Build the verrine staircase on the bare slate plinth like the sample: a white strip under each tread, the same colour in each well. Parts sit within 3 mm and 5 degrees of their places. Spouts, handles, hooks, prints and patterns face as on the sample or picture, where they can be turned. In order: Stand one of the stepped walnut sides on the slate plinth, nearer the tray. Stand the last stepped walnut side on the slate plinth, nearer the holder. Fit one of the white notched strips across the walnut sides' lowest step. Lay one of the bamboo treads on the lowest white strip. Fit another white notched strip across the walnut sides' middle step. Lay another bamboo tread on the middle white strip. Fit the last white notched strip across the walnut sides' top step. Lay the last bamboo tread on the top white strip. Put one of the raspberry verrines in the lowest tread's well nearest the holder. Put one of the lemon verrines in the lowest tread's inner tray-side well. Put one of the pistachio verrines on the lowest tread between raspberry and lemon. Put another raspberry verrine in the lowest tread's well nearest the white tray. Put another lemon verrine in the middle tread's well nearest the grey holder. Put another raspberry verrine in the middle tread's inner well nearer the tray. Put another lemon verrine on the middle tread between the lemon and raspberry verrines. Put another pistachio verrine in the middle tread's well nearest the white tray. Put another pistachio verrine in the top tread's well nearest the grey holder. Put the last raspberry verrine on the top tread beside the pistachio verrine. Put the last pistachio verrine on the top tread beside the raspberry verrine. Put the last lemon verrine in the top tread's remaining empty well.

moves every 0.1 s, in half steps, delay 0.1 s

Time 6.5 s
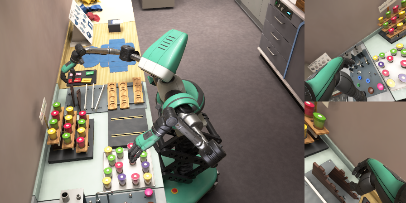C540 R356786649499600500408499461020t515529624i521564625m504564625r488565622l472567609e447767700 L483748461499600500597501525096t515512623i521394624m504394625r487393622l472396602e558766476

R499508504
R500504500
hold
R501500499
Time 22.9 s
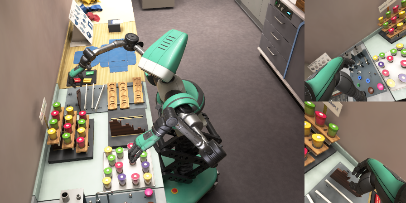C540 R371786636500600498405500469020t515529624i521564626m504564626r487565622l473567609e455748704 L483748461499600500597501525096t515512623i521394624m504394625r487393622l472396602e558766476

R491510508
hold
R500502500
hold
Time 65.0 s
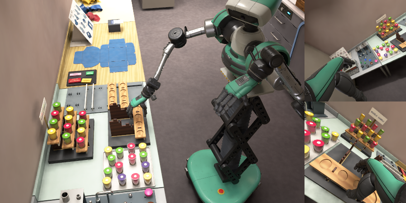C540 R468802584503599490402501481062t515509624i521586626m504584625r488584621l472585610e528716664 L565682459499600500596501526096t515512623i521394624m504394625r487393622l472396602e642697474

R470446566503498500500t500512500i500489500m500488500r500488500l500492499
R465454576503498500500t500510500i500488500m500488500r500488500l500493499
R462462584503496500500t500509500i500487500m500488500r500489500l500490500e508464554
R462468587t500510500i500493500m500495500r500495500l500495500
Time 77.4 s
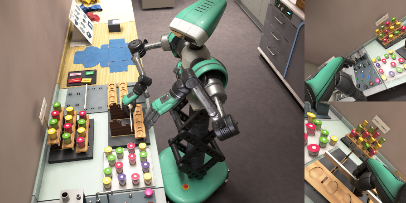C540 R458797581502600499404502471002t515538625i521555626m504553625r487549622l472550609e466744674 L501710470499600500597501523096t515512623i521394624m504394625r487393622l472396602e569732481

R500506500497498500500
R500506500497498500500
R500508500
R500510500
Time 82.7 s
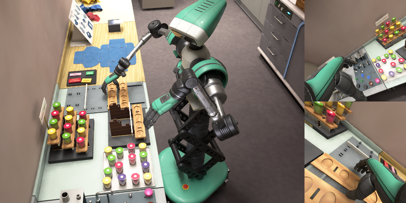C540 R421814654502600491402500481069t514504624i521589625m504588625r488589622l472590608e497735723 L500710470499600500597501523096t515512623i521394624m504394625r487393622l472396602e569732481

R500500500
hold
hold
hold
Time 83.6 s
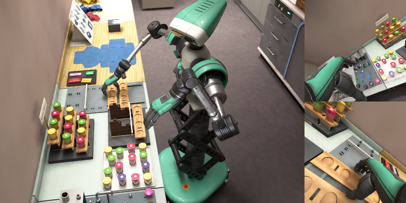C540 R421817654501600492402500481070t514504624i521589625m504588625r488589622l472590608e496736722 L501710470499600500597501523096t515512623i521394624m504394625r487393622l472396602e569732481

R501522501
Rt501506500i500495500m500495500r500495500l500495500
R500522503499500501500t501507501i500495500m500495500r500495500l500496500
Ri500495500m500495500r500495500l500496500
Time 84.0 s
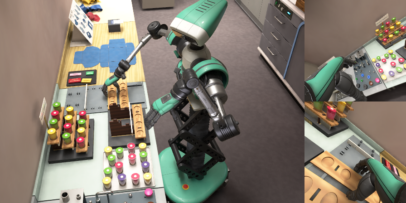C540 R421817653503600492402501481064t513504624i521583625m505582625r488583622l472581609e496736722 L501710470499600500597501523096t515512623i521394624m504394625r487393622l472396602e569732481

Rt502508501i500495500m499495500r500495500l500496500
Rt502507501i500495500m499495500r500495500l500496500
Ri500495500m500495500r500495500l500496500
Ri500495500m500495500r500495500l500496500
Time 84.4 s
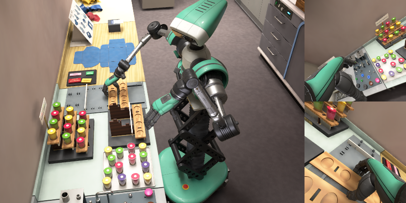C540 R421817653503600491402501481058t513504624i521577625m504576625r488577622l472576609e495736722 L501710470499600500597501523096t515512623i521394624m504394625r487393622l472396602e569732481

Ri500495500m500495500r500495500l500495500
Rt502503500i500495500m500495500r500495500l500495500
Rt502502500i500495500m500495500r500495500l500495500
R501512504t502509500i500511500m500512500r500512500l500514500
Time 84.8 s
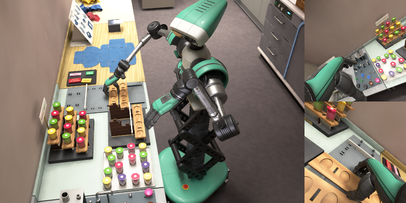C540 R421817653503600491402501481053t513504624i521571625m504571625r488571622l472571609e495736722 L501710470499600500597501523096t515512623i521394624m504394625r487393622l472396602e569732481

R503496506t503511501r500512500
R501478504t503511501r500512500
R499462501l501504499
R500462500t500499500
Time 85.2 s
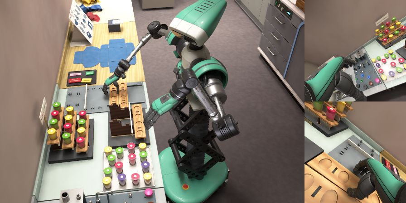C540 R421815654502600491402501481054t516514625i521582626m504582625r488582622l472584610e497735723 L500710471499600500597500523096t515512623i521394624m504394625r487393622l472396602e569732481

R501474499
R500488500
R499496501t499498500
hold
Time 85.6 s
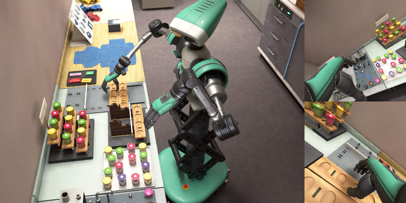C540 R422810654501600491402500481056t515512625i521582626m504583625r488583622l473585609e498734724 L501710470499600500597501523096t515512623i521394624m504394625r487393622l472396602e569732481

hold
hold
R508508500500504500500
R517516503501506499500t500497500i500503500m500503500r500503500l500503500
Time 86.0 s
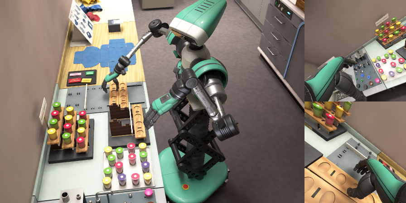C540 R422811654501600491402500482057t515511625i521582626m504583625r488583622l473585609e498734724 L501710470499600500597501523096t515512623i521394624m504394625r487393622l472396602e569732481

R516516504501504499500t500494500i500507500m500506500r500506500l500504500
R508510503500502500500
hold
Rl500501500
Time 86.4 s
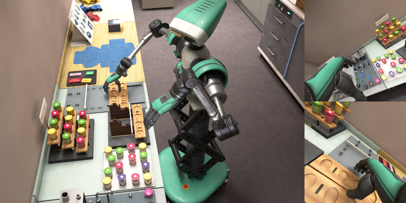C540 R424813655501600491401500484068t515506625i521589626m504588625r488589622l473589609e499734724 L501710470499600500597501523096t515512623i521394624m504394625r487393622l472396602e569732481

hold
Rl500502500
Rt500502500i500498500m500497500r500498500l500497500
R496500504t500507500i500492500m500492500r500492500l500491500
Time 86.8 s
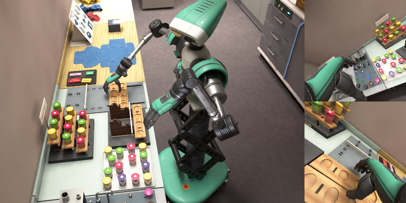C540 R424813655501600491401500484068t515505625i521589626m504588625r488589622l473589609e499734724 L501710470499600500597501523096t515512623i521394624m504394625r487393622l472396602e569732481

R490502513500496500500t500511500i500489500m500488500r500489500l500490500
R483502520500494500500t500510500i500489500m500488500r500489500
R480504525500492500500t500510500i500488500m500488500r500488500l500492499
R479504524500492500500t500510500i500488500m500489500r500488500l500490500
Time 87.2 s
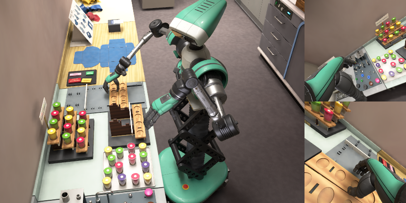C540 R421814658502600491402500480043t515517625i521575626m504574625r488575622l473578609e499734724 L501710470499600500597501523096t515512623i521394624m504394625r487393622l472396602e569732481

R480504525500492500500t500510500i500494500m500495500r500494500l500496500
R483504520500494500500t500504500i500495500m500496500r500496500l500495500
R487502515500496500500i500499500m500499500
R491500508t500504498i500495499m500497499
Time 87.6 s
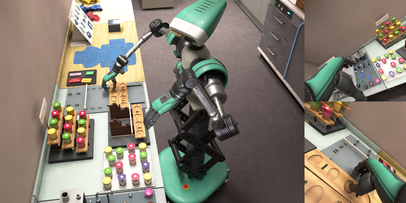C540 R417814662502600491403500476028t515525625i521567626m504567626r488568622l473570609e499734724 L500710470499600500597501523096t515512623i521394624m504394625r487393622l472396602e569732481

R497500506501498501500t500503500i500499500m500499500
Rt500502500
hold
R500500500
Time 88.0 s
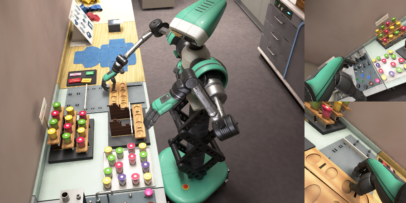C540 R417815663502600492403500475024t515527624i521566626m504566626r488567622l473569609e499734725 L500710470499600500597501523096t515512623i521394624m504394625r487393622l472396602e569732481

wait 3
R499506501499500499500
R499514501
R500516500
R500512500t500503500i500496500m500497500r500496500l500497500
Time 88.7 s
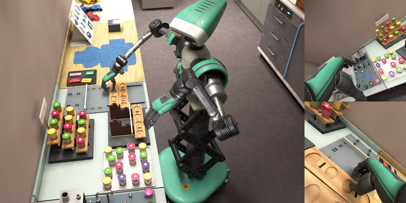C540 R417817663502600491403500475024t515527624i521566626m504566625r488567622l473569609e499734724 L501710470499600500597501523096t515512623i521394624m504394625r487393622l472396602e569732481

R500508500t500505500i500494500m500495500r500494500l500495500
R500506500t500505500i500494500m500494500r500494500l500495500
Rt500505500i500494500m500494500r500494500l500495500
Rt500505500i500494500m500494500r500494500l500495500
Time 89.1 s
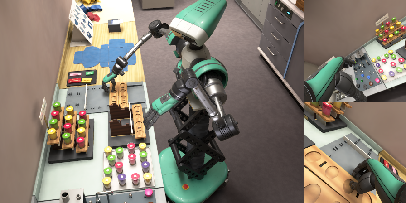C540 R417818663502600491403500475013t515532624i521560626m504560626r488561622l472563609e498735724 L501710470499600500597501523096t515512623i521394624m504394625r487393622l472396602e569732481

Rt500504500i500494500m500494500r500494499l500495500
Rt500501500i500498500m500494500r500494499l500495500
R494500500i500499499m500494500r500494500l500495500
R489500500t500506498i500495498m500499499r500494500l500493500
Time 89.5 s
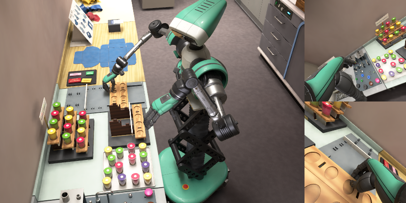C540 R416818663502600491403500475008t515533625i521556626m504554626r488553622l472557609e498735724 L501710470499600500597501523096t515512623i521394624m504394625r487393622l472396602e569732481

R484500498t501512497i500493498l500494500e487496493
R482500498t501515495i500492498m501499498
R479500498t500509498i500495499m500499499
R482502498r500498499
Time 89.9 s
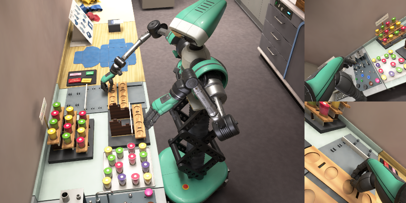C540 R412818663502600491403500475000t516540623i521552625m504554625r488549622l472551609e495735722 L501710470499600500597501523096t515512623i521394624m504394625r487393622l472396602e569732481

R486504500t500504499i500497499m500498500l500499500
R490504501t500506498i500496498m500498499
Rt500507497
Rt501508497i499496498
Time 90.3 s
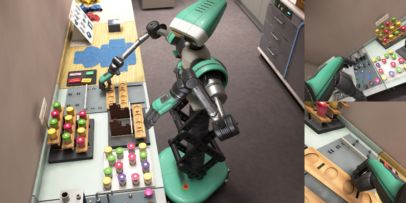C540 R410818663502600491403500475000t516540623i521551624m504553625r487549621l472550609e494735721 L501710470499600500597501523096t515512623i521394624m504394625r487393622l472396602e569732481

R500504500
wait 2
Rt500503499i500501500m500502500r500503500l500504500
R500502500t500495500i500508501m500508501r500510501l499510501
Rt500489501i500512501m500509500r500517501l500516500
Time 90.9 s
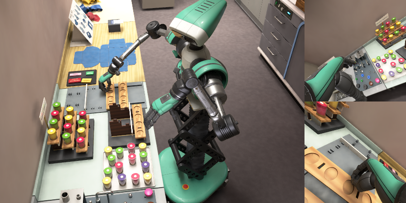C540 R410818663502600491403500475000t515540623i521552624m504555624r487552621l472554610e494735721 L501710470499600500597501523096t515512623i521394624m504394625r487393622l472396602e569732481

Rt500488502i500514501m500510501r500513500
Rt500489502r500508500
Rt499492501i500504500l501504500
R503498500t499493501r500501500
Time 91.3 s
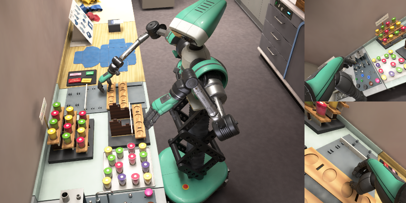C540 R410818663502600491403500475021t515529624i521566625m504565625r487566622l472567609e494735721 L501710470499600500597501523096t515512623i521394624m504394625r487393622l472396602e569732481

R501492501t499493500i500501500m500502500r500502500l500502500
R501484501t500488500i500507500m500508500r500507500l500507500
R500480500t500487499i500512500m500513500r500511500l500512500
R501486499t500487500i500516500m500516500r500515500l501513500
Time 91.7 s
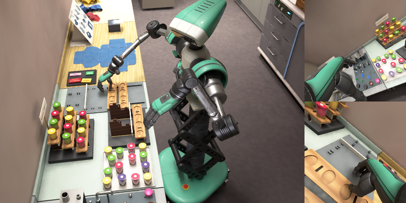C540 R410815663502600491403500475039t515518624i521572625m504572625r487572622l472574610e495734722 L500710470499600500597501523096t515512623i521394624m504394625r487393622l472396602e569732481

R504494496t500487500i500517500m500517500r500517500l500516499
R509500492r500513500l500512499
R513500487500502500500
R519498482
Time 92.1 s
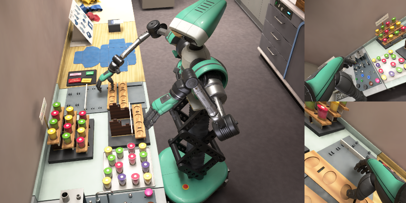C540 R412814661502600491403500476068t515505624i521588625m504588625r487589622l472591609e495734722 L500710470499600500597501523096t515512623i521394624m504394625r487393622l472396602e569732481

R524498476500504500500l500501500
R524498476500504500500
R521498479500504500500
R517498483
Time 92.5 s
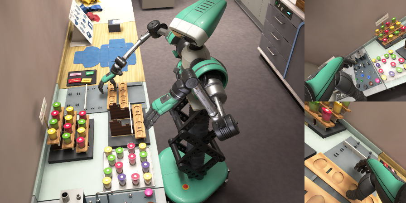C540 R416814656502600491402500478069t515505624i521589625m504589625r487589622l473591609e496734722 L501710470499600500597501523096t515512623i521394624m504394625r487393622l472396602e569732481

R513498487500502500500
R507500493
R504500496
hold
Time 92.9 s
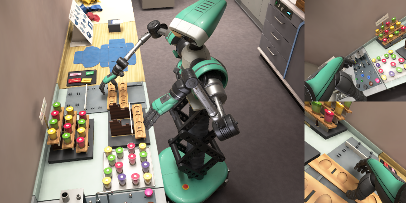C540 R418814655502600491402500479069t515505624i521589625m504589625r487589622l473591609e496735722 L501710470499600500597501523096t515512623i521394624m504394625r487393622l472396602e569732481

hold
hold
R504504501500506500500
R507508501500512500500
R507512501501510501500
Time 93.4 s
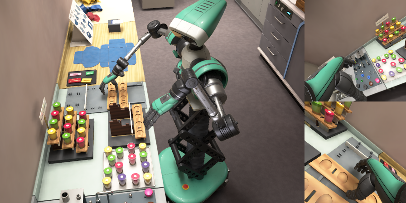C540 R419814655502600491402500482069t515505624i521589625m504589625r487589622l473591609e496735722 L500710470499600500597501523096t515512623i521394624m504394625r487393622l472396602e569732481

R503514500
R500514500
R499510499
R496504499
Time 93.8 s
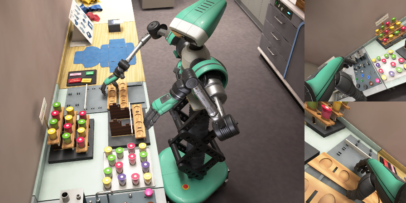C540 R419817655501600492401500485069t515505624i521589625m504589625r487589622l473591609e495736722 L501710470499600500597501523096t515512623i521394624m504394625r487393622l472396602e569732481

R493502499
R492504500
R494506500
R496508499
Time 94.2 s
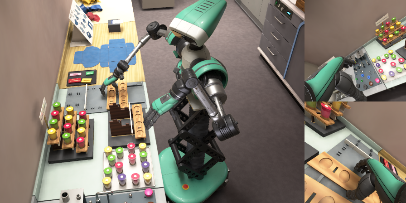C540 R418818654501600492401500485069t515505624i521589625m504589625r487589622l473591609e494737721 L501710470499600500597501523096t515512623i521394624m504394625r487393622l472396602e569732481

R497508500
R500508500
Rt500503500i500497500m500497500r500498500l500497501
Rt500505500i500495500m500495500r500496500l500495501
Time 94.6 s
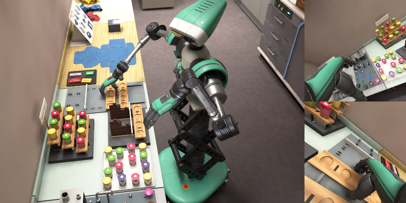C540 R418820654501600492401500485069t515505624i521589625m504589625r487589622l473591609e494737720 L500710470499600500597501523096t515512623i521394624m504394625r487393622l472396602e569732481

R503500500t500505500i500495500r500496500l500496500
Rt500505500i500495500m500495500r500495500l500499499
R501500501t500505500i500495500m500495500r500495500l499502499
Rt501500500i500499500m500495500r500495500l499503498
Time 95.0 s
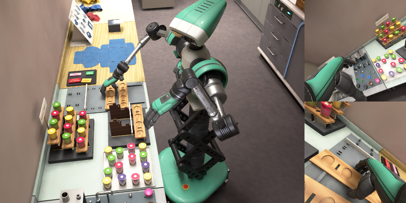C540 R418820654501600492401500485059t515510624i521583625m504583625r487584622l474583611e494737720 L501710470499600500597501523096t515512623i521394624m504394625r487393622l472396602e569732481

Rt500501500m501500500r500494500l499508498
Rt500508500i500497500m500499500
Rt500516499i500493500m500498499l499506498
Rt501520498i500491499m500496499
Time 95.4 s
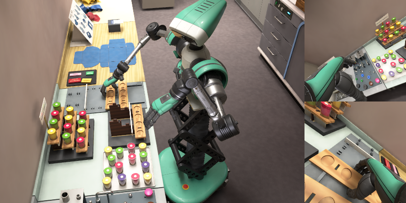C540 R418820654501600492401500485057t515510624i521582625m504582626r487580622l473589609e494737720 L501710470499600500597501523096t515512623i521394624m504394625r487393622l472396602e569732481

Rt500518498m500495499
R500496500t500518498i500490499m500494499r501497499l500498501
R500478500
R500456500
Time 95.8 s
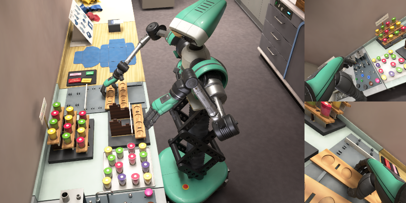C540 R418820654501600492401500485055t516511624i521582625m504581625r487580622l472589609e494737721 L500710470499600500597501523096t515512623i521394624m504394625r487393622l472396602e569732481

R501432496l500501500
R506414492
R510406482
R516406470
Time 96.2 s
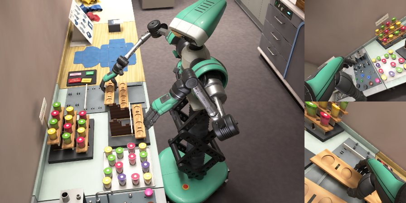C540 R419804653501600492401499485055t515511624i521582625m504581625r488580622l472588610e497732723 L500710470499600500597501523096t515512623i521394624m504394625r487393622l472396602e569732481

R522412454499498499500
R527422442
R533436428e469490477
R538448418e459492470
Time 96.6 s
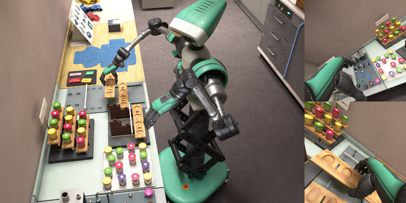C540 R424787643501600492401500484055t515511624i521582625m504581625r488580622l472588609e494730722 L501710470499600500597501523096t515512623i521394624m504394625r487393622l472396602e569732481

R542460411e451498458
R546474407500498497500e447504451
R548480403t499518497m501495499
R548490400500498500500
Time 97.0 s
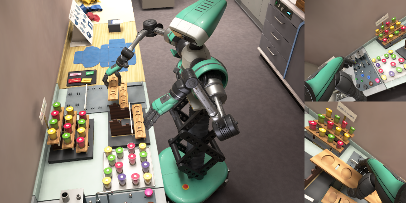C540 R433779624502600492401501484055t515511624i521582625m504581625r488580622l472588609e483730712 L501710470499600500597501523096t515512623i521394624m504394625r487393622l472396602e569732481

R549496399500496500500
R549500399
R549508402
R549518404499498499500
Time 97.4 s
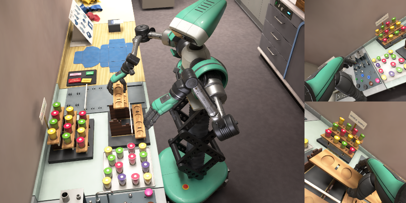C540 R442779603502600492402501482055t515511624i521582625m504581625r488580622l472588609e471733694 L500710470499600500597501523096t515512623i521394624m504394625r487393622l472396602e569732481

R543530413
R538538424500498500500
R529546444
R520548463
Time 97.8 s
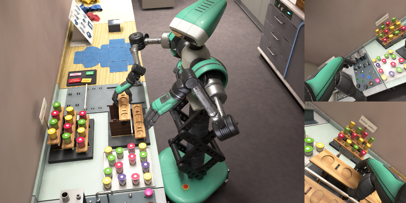C540 R451786585503600493402502481055t515511624i521582625m504581625r488580622l472588609e466738678 L500710470499600500597501523096t515512623i521394624m504394625r487393622l472396602e569732481

R510544482
R506534492
R501522499
R500512500
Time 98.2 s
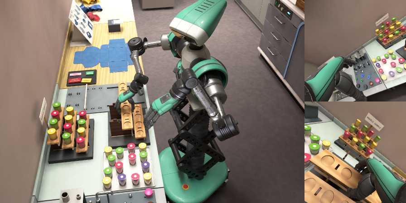C540 R453795581503600492402501481055t515511624i521582625m504581625r488580622l472588609e466741675 L500710470499600500597501523096t515512623i521394624m504394625r487393622l472396602e569732481

hold
hold
hold
R501502501
R500506500
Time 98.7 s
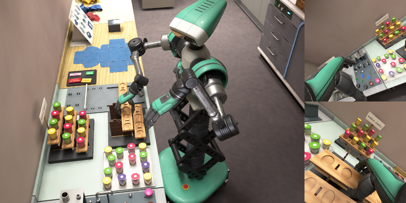C540 R453796581503600492402501481055t515511624i521582625m504581625r488580622l472588609e466742675 L500710470499600500597501523096t515512623i521394624m504394625r487393622l472396602e569732481

R501508499
R501508499
R500508500
R500510500
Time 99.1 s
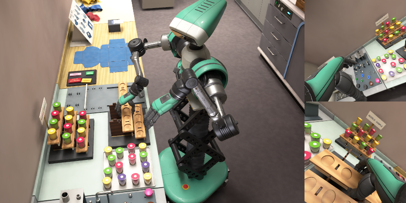C540 R453798581503600492402501481055t515511624i521582625m504581625r488580622l472588609e466743675 L500710470499600500597501523096t515512623i521394624m504394625r487393622l472396602e569732481

R500510500
R500510500
R500510500
R500510500
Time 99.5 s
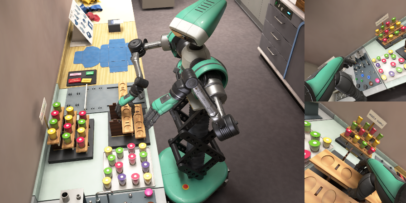C540 R453800581503600492402501481055t515511624i521582625m504581625r488580622l472588609e466744674 L500710470499600500597501523096t515512623i521394624m504394625r487393622l472396602e569732481

R500510500t500518498r499498500
R500512500
R501508501
R501506501
